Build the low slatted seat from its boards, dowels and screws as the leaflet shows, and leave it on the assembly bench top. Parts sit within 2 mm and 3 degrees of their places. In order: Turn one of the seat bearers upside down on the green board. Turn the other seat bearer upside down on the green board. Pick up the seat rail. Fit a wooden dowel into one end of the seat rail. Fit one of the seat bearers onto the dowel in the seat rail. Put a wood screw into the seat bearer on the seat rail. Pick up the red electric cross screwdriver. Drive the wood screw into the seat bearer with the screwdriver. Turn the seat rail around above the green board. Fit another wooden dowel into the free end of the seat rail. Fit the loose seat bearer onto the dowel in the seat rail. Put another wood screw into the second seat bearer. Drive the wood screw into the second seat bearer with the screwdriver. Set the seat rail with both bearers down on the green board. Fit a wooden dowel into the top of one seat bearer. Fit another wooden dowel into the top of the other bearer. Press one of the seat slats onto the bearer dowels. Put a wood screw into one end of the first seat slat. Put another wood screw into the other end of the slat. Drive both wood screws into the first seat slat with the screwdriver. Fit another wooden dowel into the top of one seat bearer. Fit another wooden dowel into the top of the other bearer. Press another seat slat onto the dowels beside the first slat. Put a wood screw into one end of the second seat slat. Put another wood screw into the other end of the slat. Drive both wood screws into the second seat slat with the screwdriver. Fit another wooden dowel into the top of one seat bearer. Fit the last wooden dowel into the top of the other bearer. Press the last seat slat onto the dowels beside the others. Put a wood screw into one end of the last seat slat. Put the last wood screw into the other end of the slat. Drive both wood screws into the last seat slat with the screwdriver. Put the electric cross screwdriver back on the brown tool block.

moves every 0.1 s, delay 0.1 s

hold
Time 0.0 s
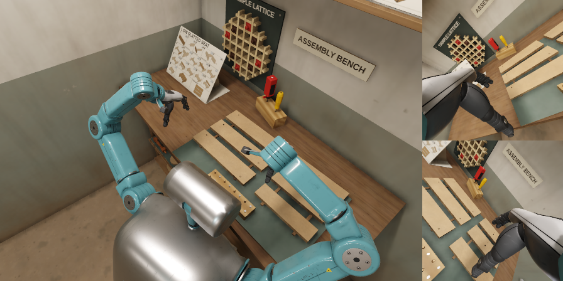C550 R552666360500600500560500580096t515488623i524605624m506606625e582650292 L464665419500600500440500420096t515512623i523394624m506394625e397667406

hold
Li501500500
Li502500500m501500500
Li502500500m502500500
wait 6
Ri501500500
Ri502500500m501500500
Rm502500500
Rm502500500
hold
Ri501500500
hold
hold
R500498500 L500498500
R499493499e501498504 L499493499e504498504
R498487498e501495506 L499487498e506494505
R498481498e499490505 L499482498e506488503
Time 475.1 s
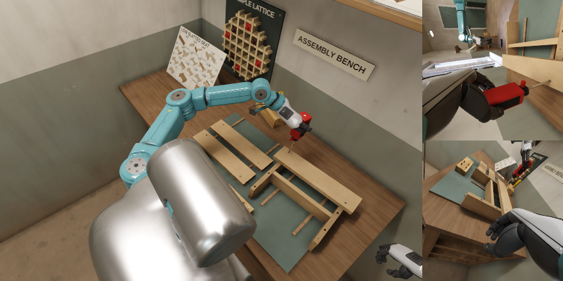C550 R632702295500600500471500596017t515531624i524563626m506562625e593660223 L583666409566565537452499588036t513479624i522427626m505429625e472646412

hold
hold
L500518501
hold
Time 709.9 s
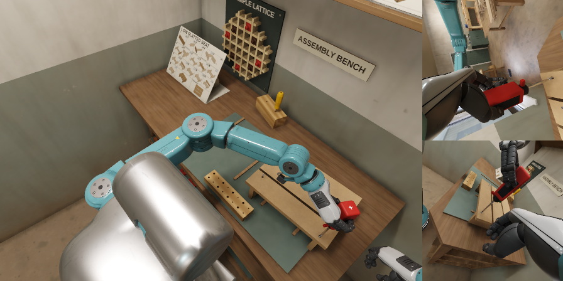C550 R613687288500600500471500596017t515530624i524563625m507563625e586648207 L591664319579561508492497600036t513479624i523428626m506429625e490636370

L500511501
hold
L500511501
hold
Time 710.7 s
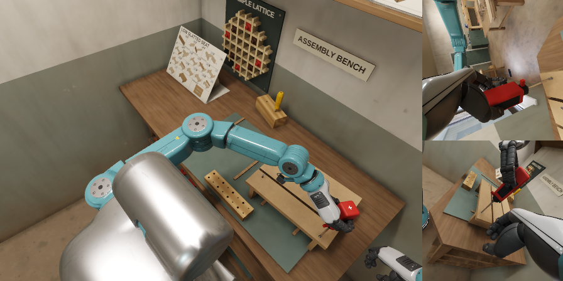C550 R613687288500600500471500596017t515530624i524563625m507563625e586648207 L591664319579561508492497600036t513479624i523428626m506429625e490636371

L500511501
hold
L501512501
hold
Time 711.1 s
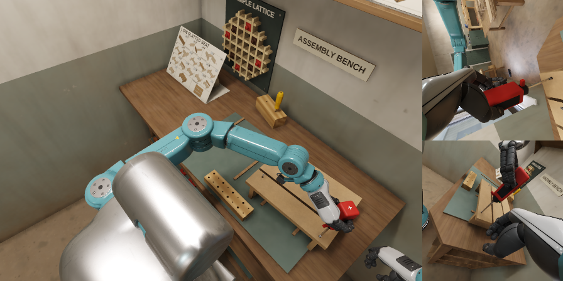C550 R613687288500600500471500596017t515530624i524563625m507563625e586648207 L591665319579561508492497600036t513479624i523428626m506429625e490636371

L500512500
hold
L500512501
hold
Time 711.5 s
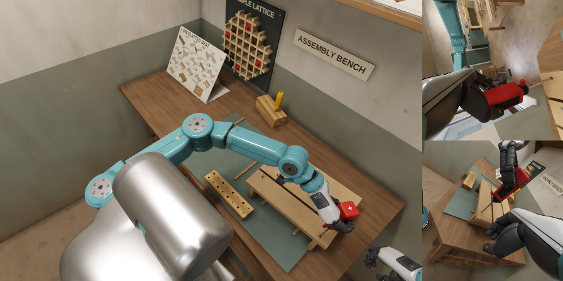C550 R613687288500600500471500596017t515530624i524563625m507563625e586648207 L591665319579561508492497600036t513479624i523428626m506429625e490636371

hold
L500512501
hold
L500512501
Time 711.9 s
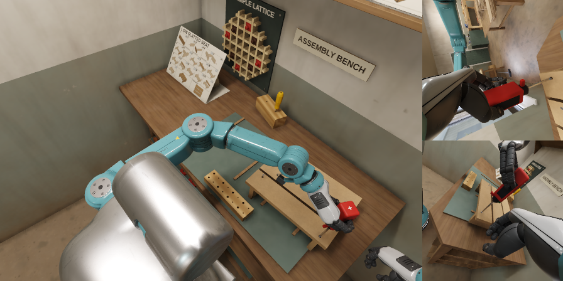C550 R613687288500600500471500596017t515530624i524563625m507563625e586648207 L591665319579561508492497600036t513479624i523428626m506429625e490636371

hold
L500512501
L500513501
hold
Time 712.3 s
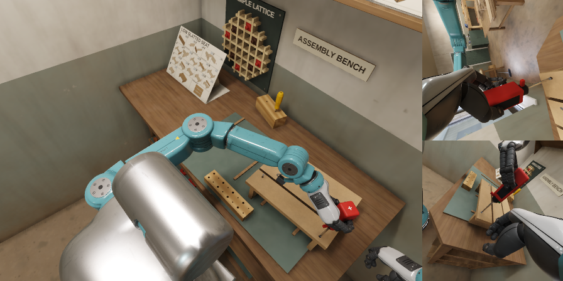C550 R613687288500600500471500596017t515530624i524563625m507563625e586648207 L591665319579561508492497600036t513479624i523428626m506429625e490636371

hold
hold
hold
L500513501
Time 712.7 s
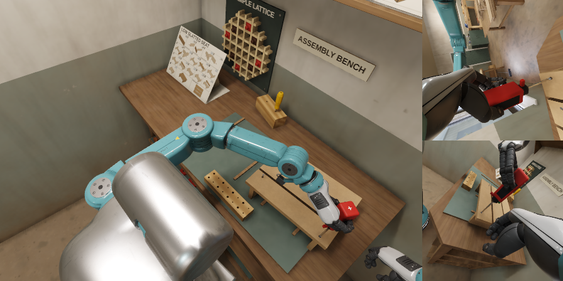C550 R613687288500600500471500596017t515530624i524563625m507563625e586648207 L591665319579561508492497600036t513479624i523428626m506429625e490636371

hold
hold
L500513501
hold
